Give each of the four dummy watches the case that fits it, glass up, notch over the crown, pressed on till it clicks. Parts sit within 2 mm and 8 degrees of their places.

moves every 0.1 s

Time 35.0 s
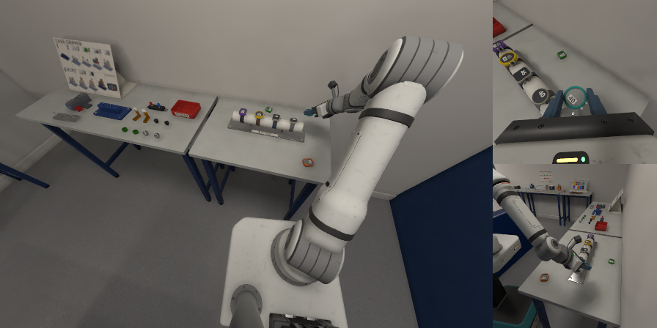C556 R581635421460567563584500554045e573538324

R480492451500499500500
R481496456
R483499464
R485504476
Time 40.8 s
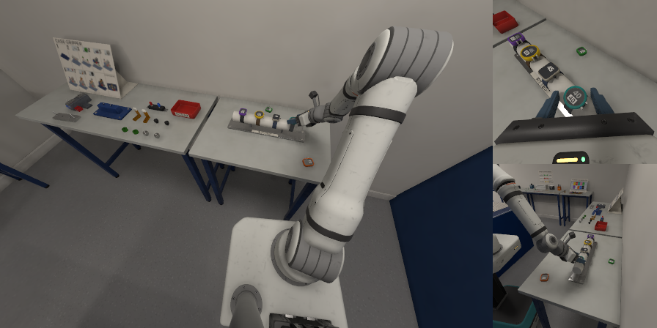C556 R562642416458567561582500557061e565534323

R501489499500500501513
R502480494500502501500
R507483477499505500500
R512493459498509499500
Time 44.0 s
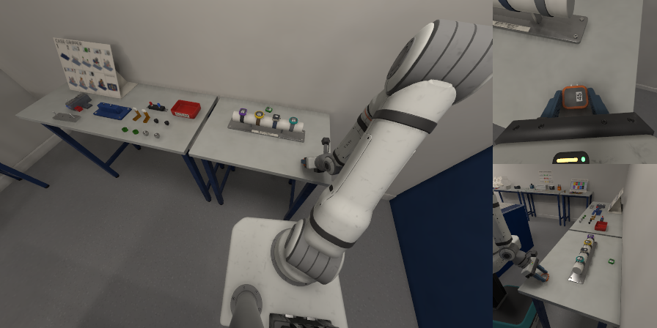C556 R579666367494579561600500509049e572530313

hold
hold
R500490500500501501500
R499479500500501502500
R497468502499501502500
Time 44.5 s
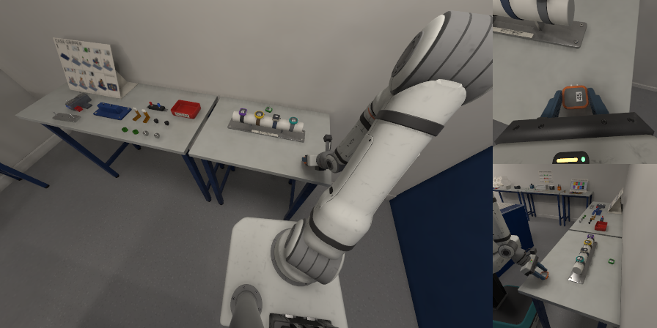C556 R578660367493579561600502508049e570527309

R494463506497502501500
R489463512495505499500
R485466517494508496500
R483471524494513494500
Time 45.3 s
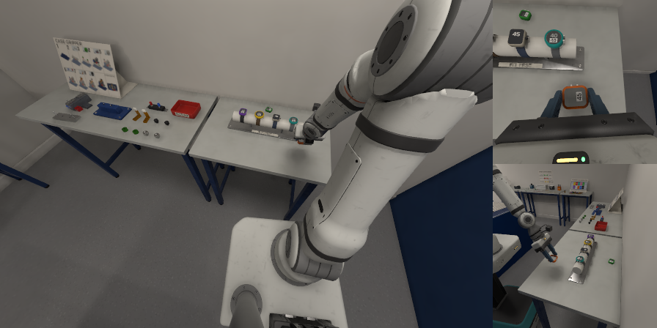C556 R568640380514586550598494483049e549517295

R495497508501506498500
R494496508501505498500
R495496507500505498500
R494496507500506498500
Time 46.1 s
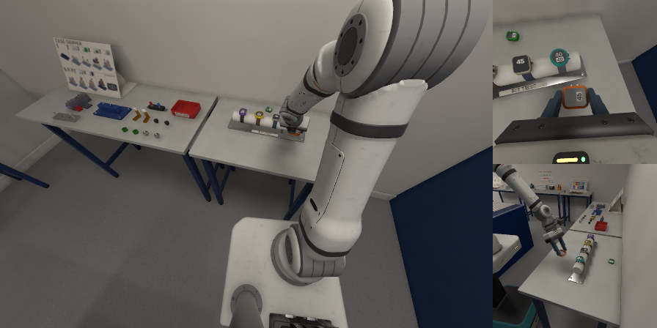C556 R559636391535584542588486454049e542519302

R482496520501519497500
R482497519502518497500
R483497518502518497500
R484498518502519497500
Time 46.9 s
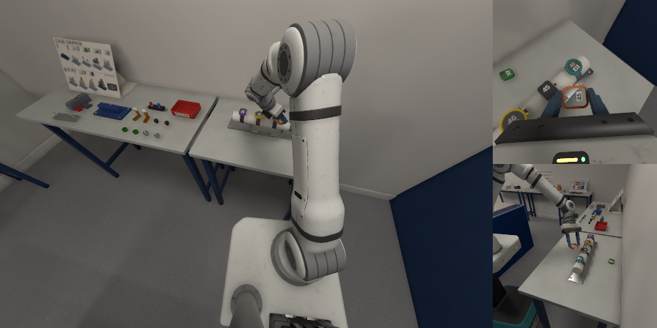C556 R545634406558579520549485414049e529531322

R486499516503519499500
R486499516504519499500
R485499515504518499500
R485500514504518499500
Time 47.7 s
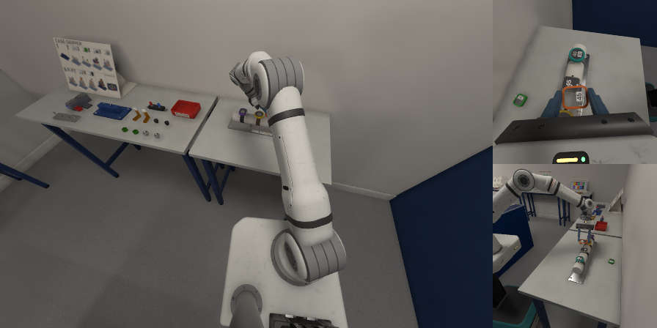C556 R532634419563577493495495400049e520552340

R489502512504516501500
R492503510504514501500
R496505507503510501500
R499506505502507500500
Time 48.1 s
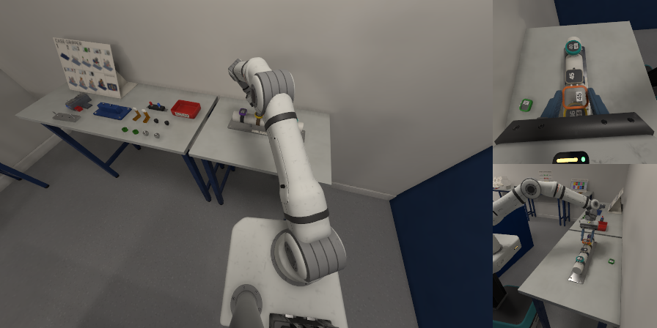C556 R529636423560579485477500403049e518561346

R501504502501504500500
hold
hold
hold
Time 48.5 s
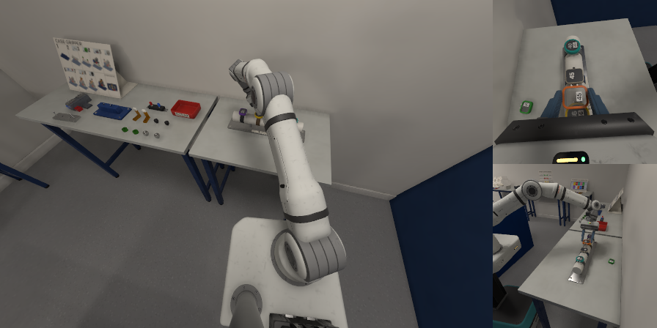C556 R529636424560579484474501403049e519563348

R506499499
R512499497
R519499494
R523500493499499501500
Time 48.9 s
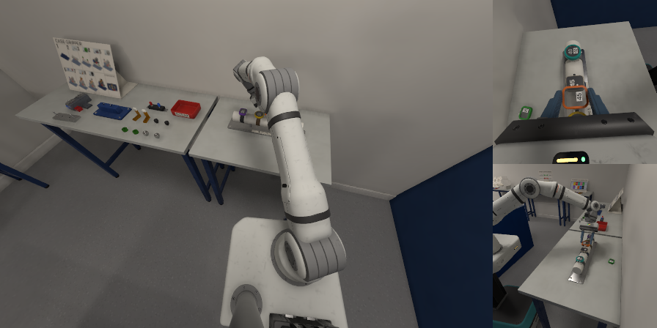C556 R535636422560579484474500403049e521560347

R522502494
R518504495
R511505496
R506505497
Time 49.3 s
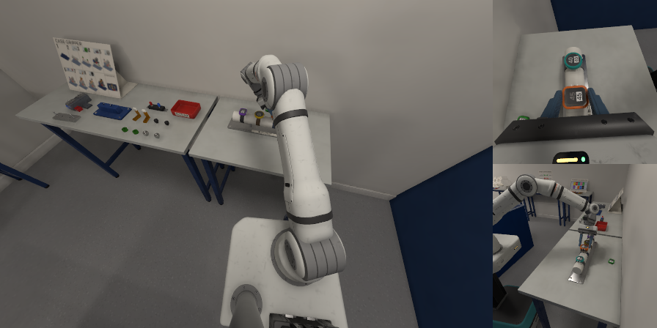C556 R542638420559579484475499403049e525557345

R503504499
hold
hold
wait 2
R501500500
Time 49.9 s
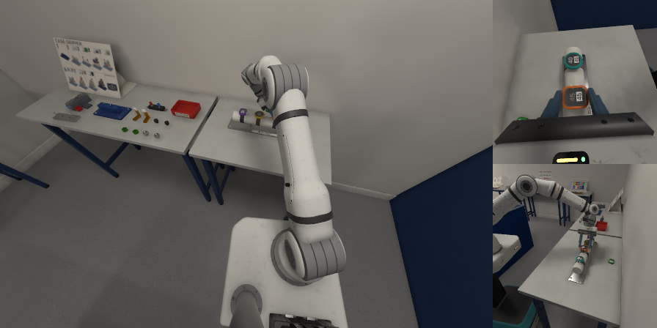C556 R542639420559579484475499403049e525557346

R501501499
R501503499
R500505500
R500506500
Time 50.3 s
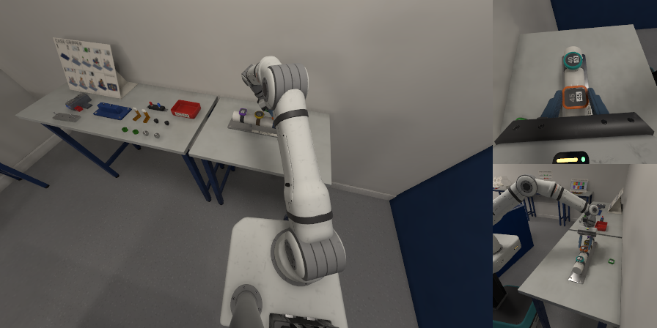C556 R543640420559579484475499403049e525557346

R500506500
R500505500
R500504500
R500505500500499500500
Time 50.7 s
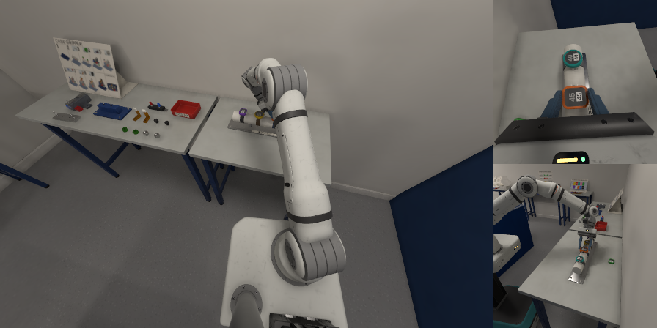C556 R543642420559579485475500403049e525558347

R500506500
R500507500
R500508500
R500509500
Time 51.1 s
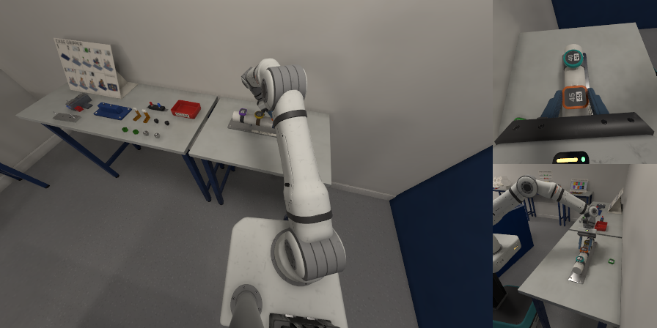C556 R543642420560579485476500403049e525558347

R500510500
R500510500
R500511500
R500501501500500500500
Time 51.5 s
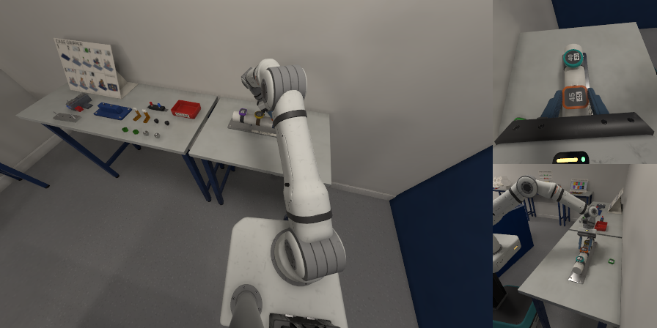C556 R543642421560579486476501403049e525559347

hold
hold
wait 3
R500500500499500500500
R500499500
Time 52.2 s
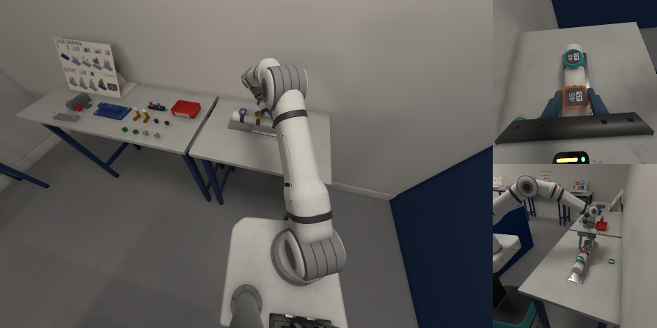C556 R543642420560579486476501403049e525558346

hold
hold
R500500500499500500515
hold
hold
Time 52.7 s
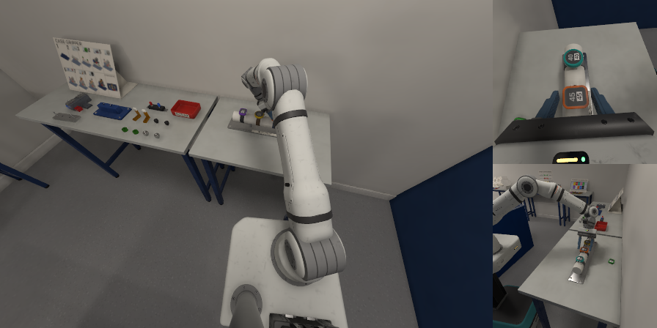C556 R543642420560579485476500403064e525558346

hold
hold
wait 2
R500491499500500500510
R499480498
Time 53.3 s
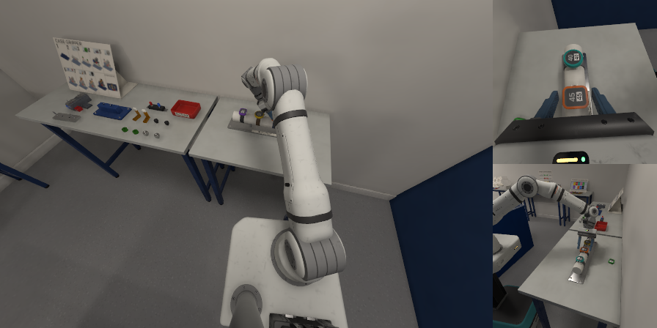C556 R543641420560579485476500403064e525558346

R497468493
R496463486
R495466481
R494473479
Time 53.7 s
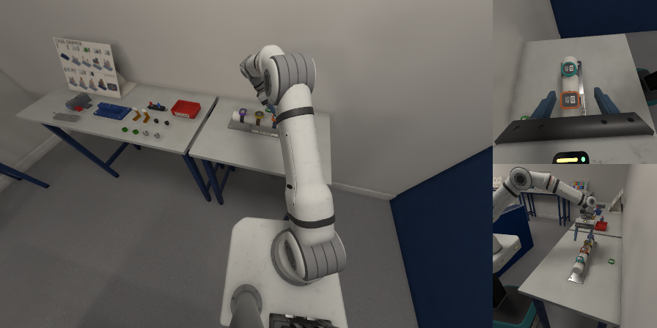C556 R541627415560579485476500403074e525548339

R495481482
R497486487
R499493493
hold
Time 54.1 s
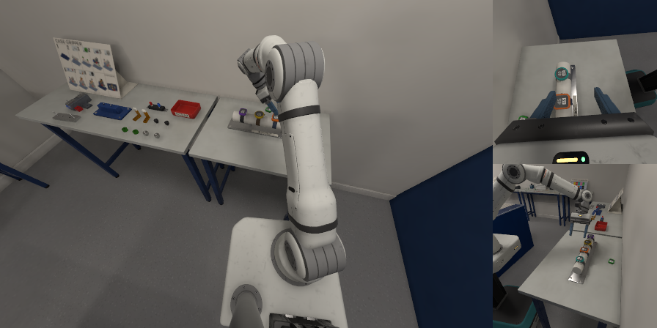C556 R540621409560579485476500403074e525542334

hold
hold
hold
hold
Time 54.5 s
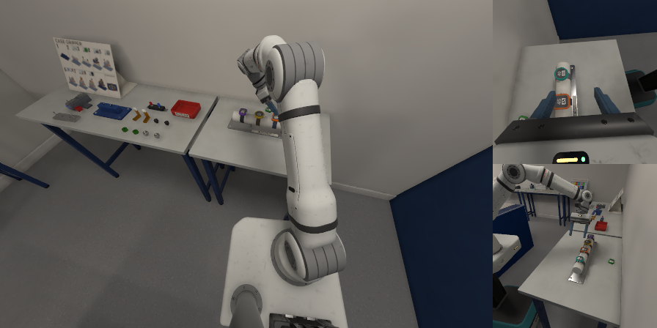C556 R540621409560579485476500403074e525542334

hold
hold
hold
hold
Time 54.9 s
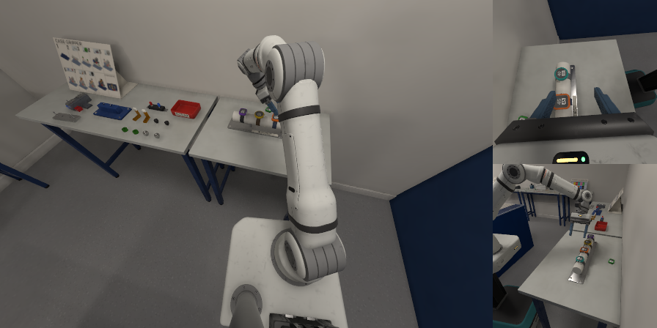C556 R540621409560579485476500403074e525542334

done
